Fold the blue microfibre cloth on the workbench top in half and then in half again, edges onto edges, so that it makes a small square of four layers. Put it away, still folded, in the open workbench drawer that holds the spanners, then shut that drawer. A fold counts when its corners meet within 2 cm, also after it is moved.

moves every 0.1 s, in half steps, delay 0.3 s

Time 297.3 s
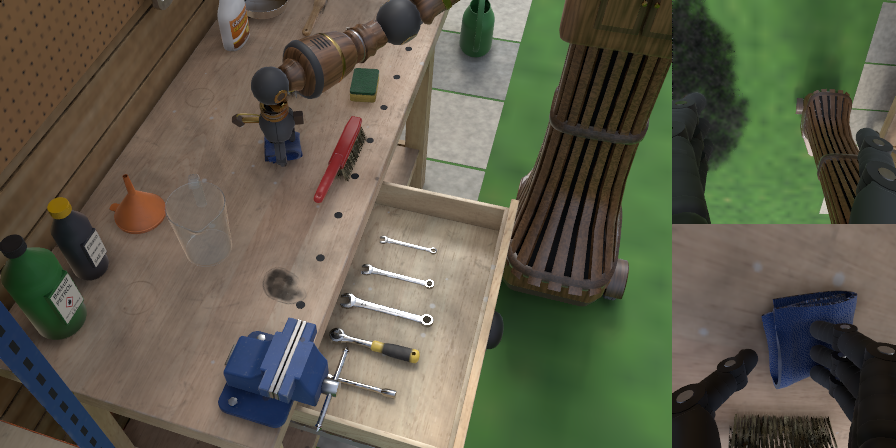C551 R456785535499598522494478597046t500467645i523531647m500531647r477531647e525732575 L716723461500600500405500532126t500576645i523426647m500426647r477426647e761623521

hold
hold
R500506500502500499500t500502500i500497500m500498500r500497500
R500514503t500505500i500495500m500495500r500495500
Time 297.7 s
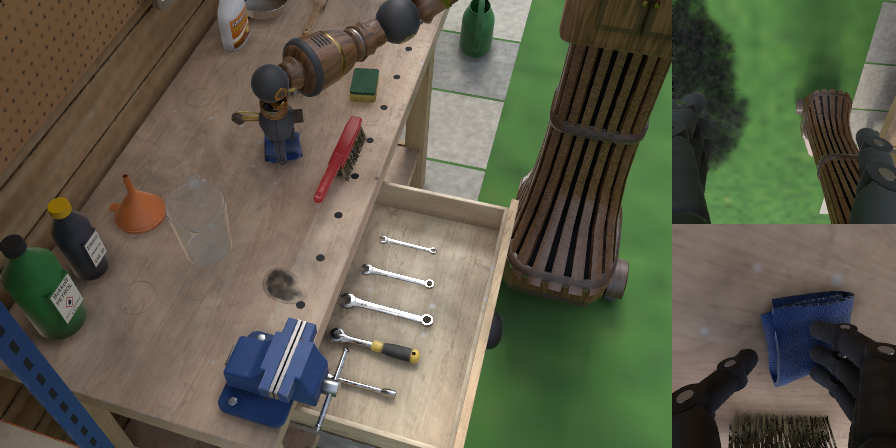C551 R456785535498598521494479598046t500467645i523531647m500531647r477531647e525732576 L716723461500600500405500532126t500576645i523426647m500426647r477426647e761623521

R500520503503500500500
R500520503i500498500m500498500r500498500
R498520501503500500500t500513497i500493499m500494499r500493499
R501520502t500504499i500497499m500498499r500497499
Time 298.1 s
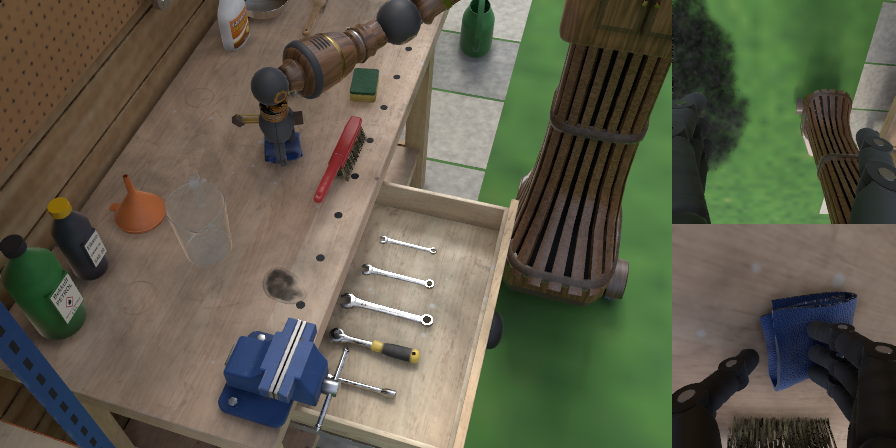C551 R456787536499598522494478597042t500469645i523528647m500529647r477528647e525732575 L716723461500600500405500532126t500576645i523426647m500426647r477426647e761623521

Rt500499500i500501500m500499500r500501500
R500508500i500502500m500501500r500502500
Rm500501501
R500508500t500495502i500502501m500501501r500502501
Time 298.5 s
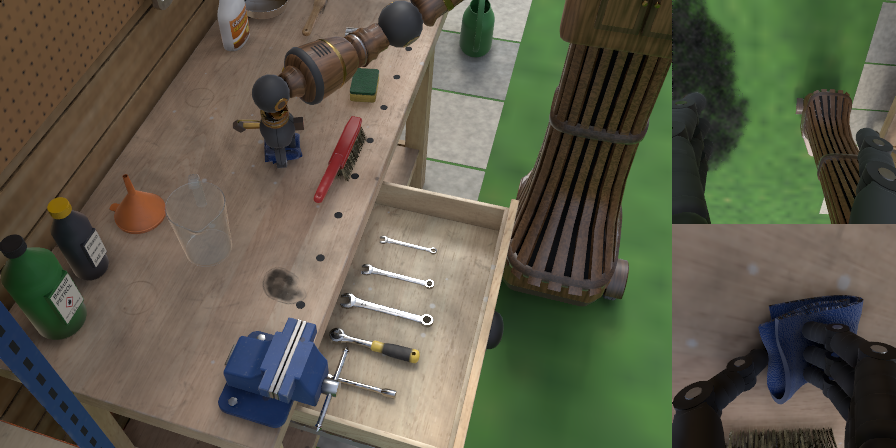C551 R456790536498597524494476597030t500477643i523524646m500525646r477524646e526733573 L716723461500600500405500532126t500576645i523426647m500426647r477426647e761623521

Rt500500502i500497501m500497501r500497501
R500506500t500502501m500496500
R500504500t500503501i500495500m500495500r500495500
Rt500504501i500494500m500494500r500494500
R500504500t500504500i500494500r500494500
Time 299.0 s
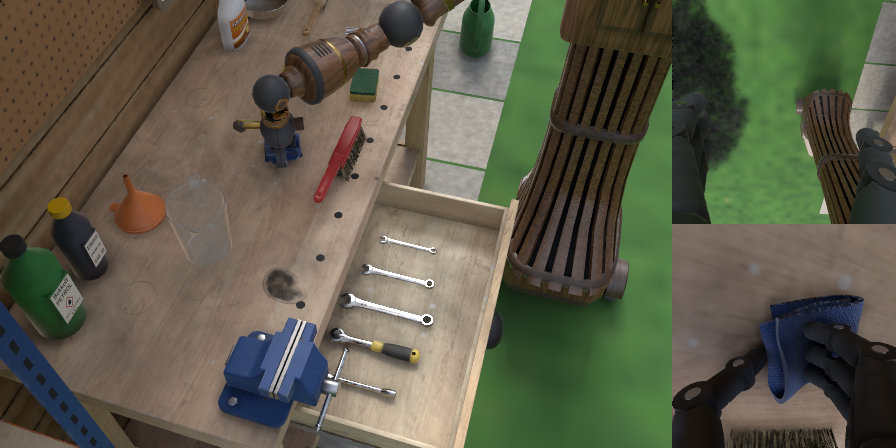C551 R456790536498597524494476597032t500475644i523525647m500525647r477525647e526733573 L716723461500600500405500532126t500576645i523426647m500426647r477426647e761623521

Rt500505500i500494500m500494500r500494500
Rt500506500i500494500m500494500r500494500
R500506500i500493500m500494500r500493500
Rt500505500i500493499m500493499r500493499
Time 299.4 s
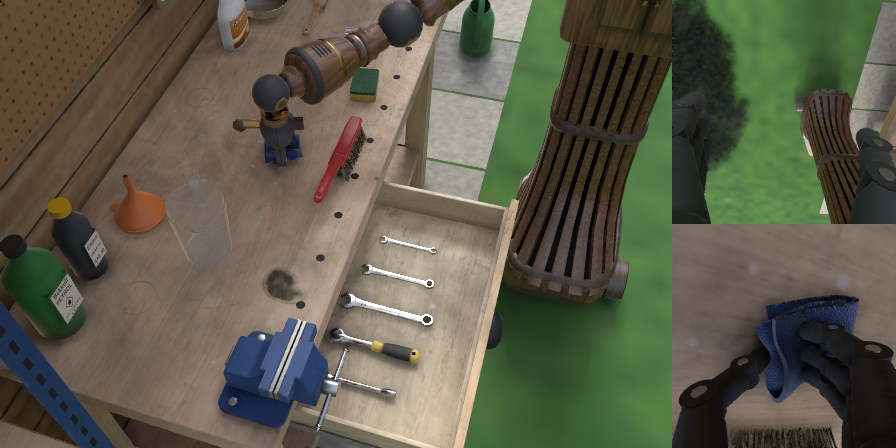C551 R456790536498597524494476597025t500479645i523521647m500522647r477521647e526733573 L716723461500600500405500532126t500576645i523426647m500426647r477426647e761623521

Rt500506500i500493499m500493499r500493499
Rt500506500i500493499m500493499r500493499
Rt500506499r500493499
Rt500507499i500494499m500493499
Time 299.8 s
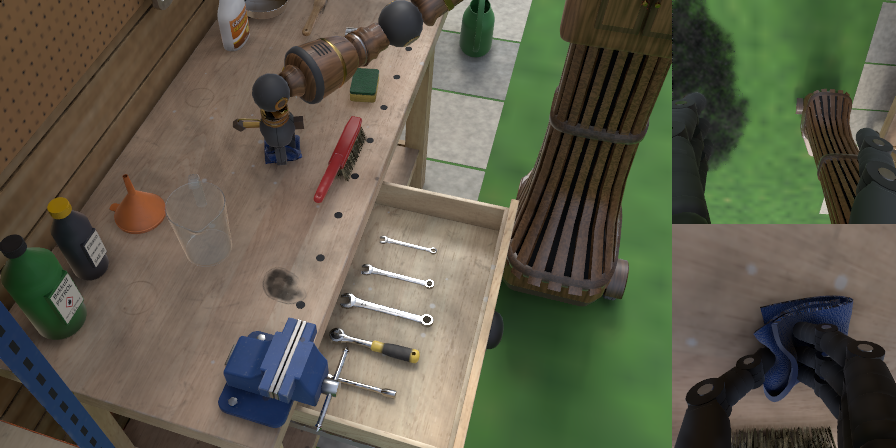C551 R456789536498597524494476597015t500484645i523516647m500517647r477516647e526733573 L716723461500600500405500532126t500576645i523426647m500426647r477426647e761623521

Rt500505499i500493499m500498499r500493499
Rt500502499
Rt500503499i500498499m500497499r500498499
Rt500506498i500502500m500495499r500502500
hold
Ri500502500r500502500
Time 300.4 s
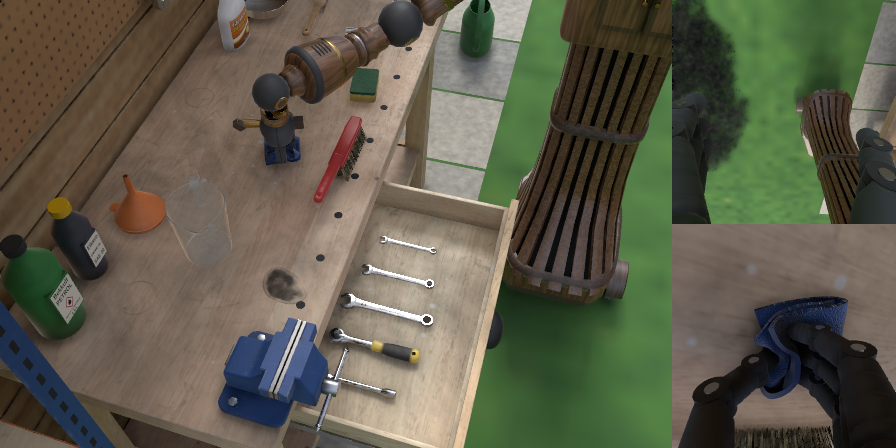C551 R456789536498597524494476597011t500487646i523513647m500516647r477512647e526733573 L716723461500600500405500532126t500576645i523426647m500426647r477426647e761623521

hold
R500508500i500500499
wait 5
R500498503497500500500
R499490506493500500500
R499486508490500500500
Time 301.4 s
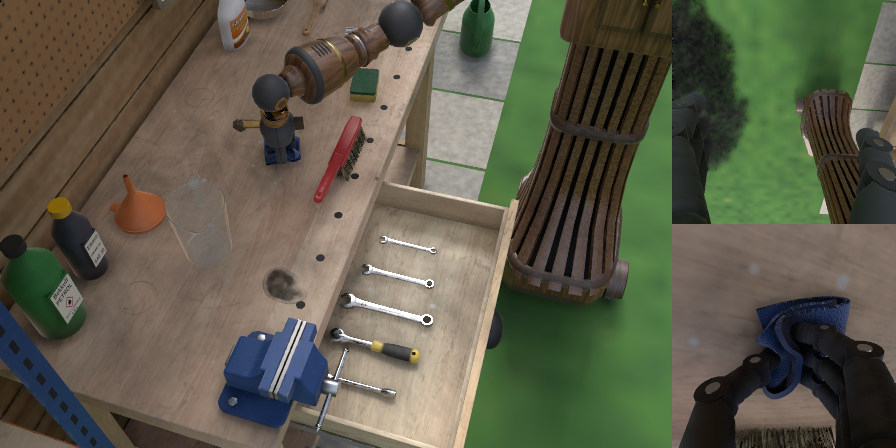C551 R456789536498597524494476597010t500489646i523515646m500517648r477514647e526733573 L716723461500600500405500532126t500576645i523426647m500426647r477426647e761623521

R499482508489500498500
R500480507490500497500
R500484507492500499500
R500490503
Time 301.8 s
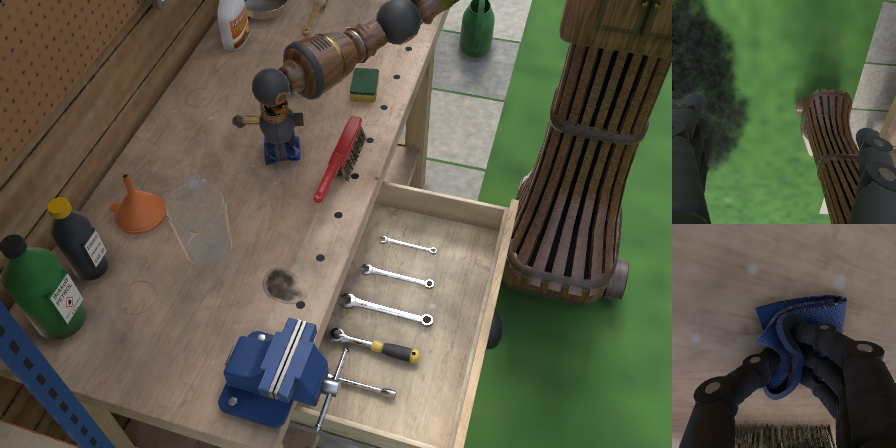C551 R456787537498598520494480598010t500489646i523515646m500516648r477515647e525733578 L716723461500600500405500532126t500576645i523426647m500426647r477426647e761623521

R500496503497500500500r500500499
R500498500
hold
hold
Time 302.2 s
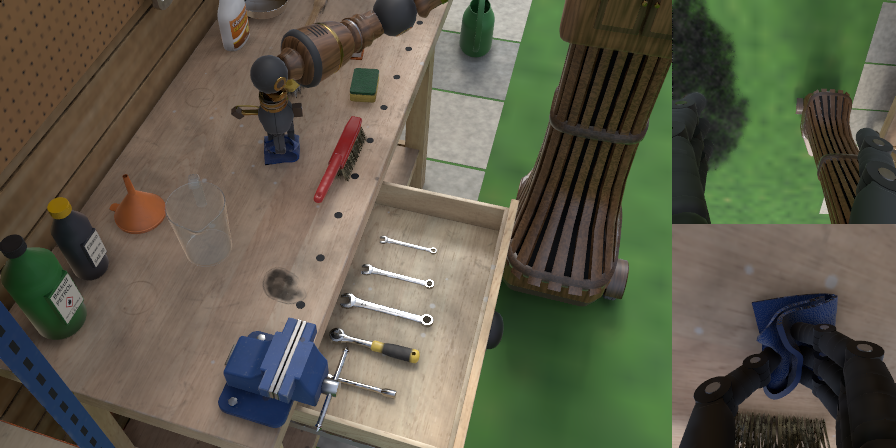C551 R456784538499599515493485599010t500489646i523515646m500516648r477515647e523732583 L716723461500600500405500532126t500576645i523426647m500426647r477426647e761623521

R500500500500502500500
R498500501500504500500
R497500502500506500500
R497500502500506500500
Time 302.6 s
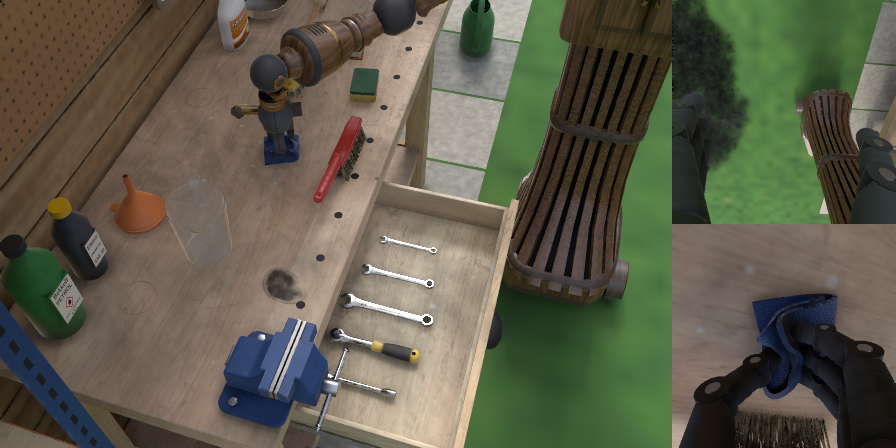C551 R456784538499599514494486599010t500489646i523515646m500516648r477515646e523732583 L716723461500600500405500532126t500576645i523426647m500426647r477426647e761623521

R497500502500506500500
R497500502500506500500
R497500502500504500500
R497500502500504500500
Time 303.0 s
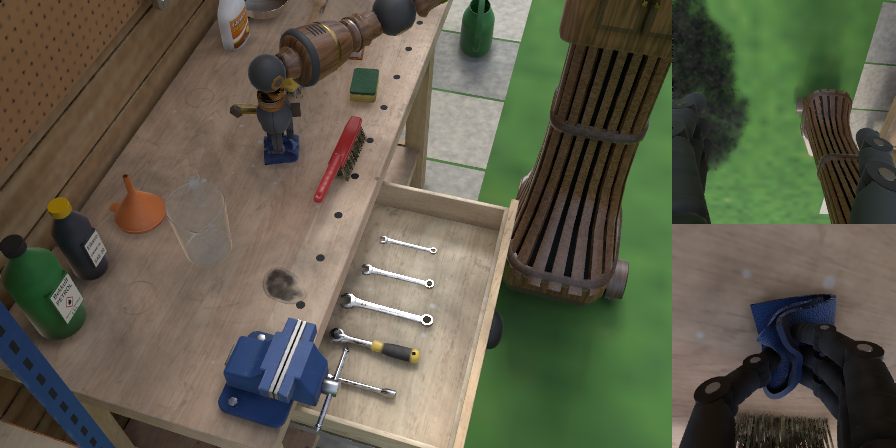C551 R455784538500599514498486599010t500489646i523515646m500516648r477515646e523732583 L716723461500600500405500532126t500576645i523426647m500426647r477426647e761623521

R497500502500506500500
R497500502500506500500
R497500502500506500500
R498500501500506500500
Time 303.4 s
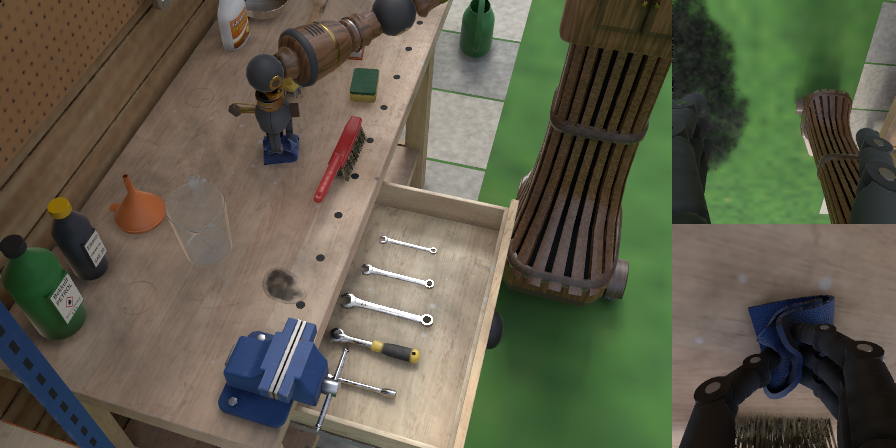C551 R454785539500599514501486599010t500489646i523515646m500516648r477515646e523731582 L716723461500600500405500532126t500576645i523426647m500426647r477426647e761623521

R498500501500504500500
R497500502500504500500
R497500502500506500500
R497498502501506502500
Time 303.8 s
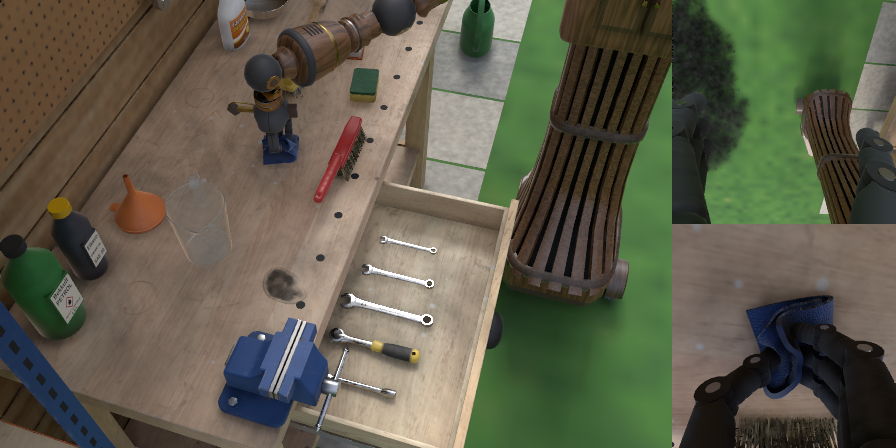C551 R454785539501599514506486599010t500489646i523515646m500516648r477515646e523731581 L716723461500600500405500532126t500576645i523426647m500426647r477426647e761623521

hold
hold
R500500500
hold
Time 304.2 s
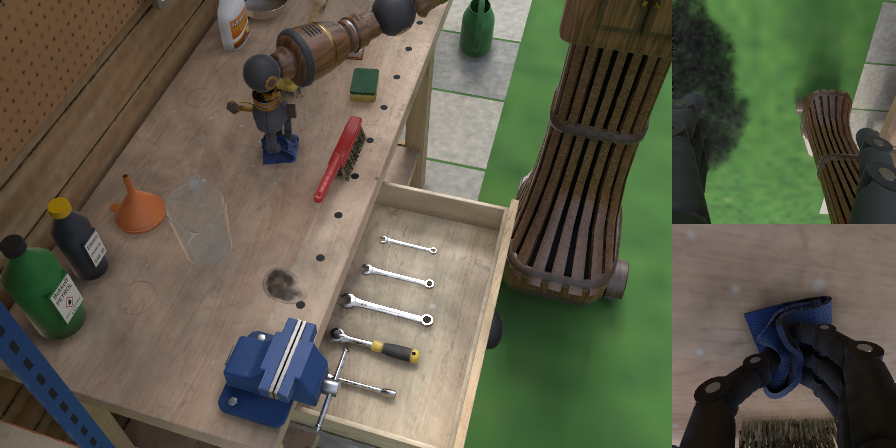C551 R453785539501599514509486599010t500489646i523515646m500516648r477515646e522730580 L716723461500600500405500532126t500576645i523426647m500426647r477426647e761623521

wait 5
R500504500502500499500
R500508497504500499500
R499510496507500500500
R501510494509500499500
R501510494507500500500
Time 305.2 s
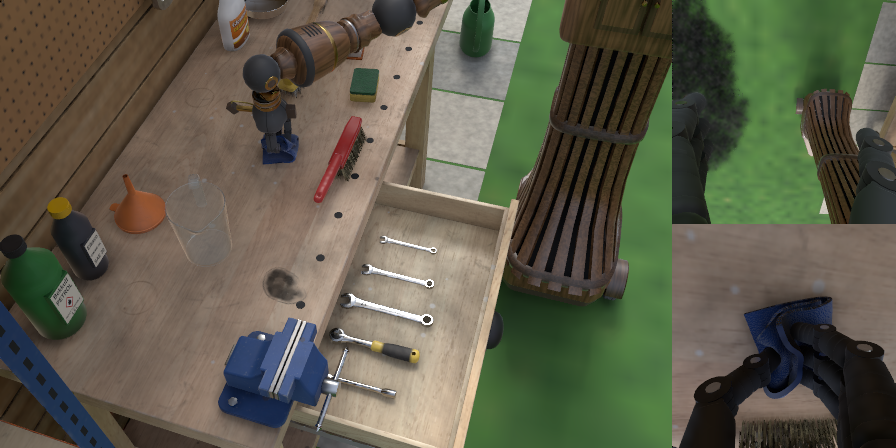C551 R453785539501599515509485598010t500489645i523515646m500516648r477515646e523730579 L716723461500600500405500532126t500576645i523426647m500426647r477426647e761623521

R499510496506500501500
R500510497506500501500
R500508497507500500500
R500506497
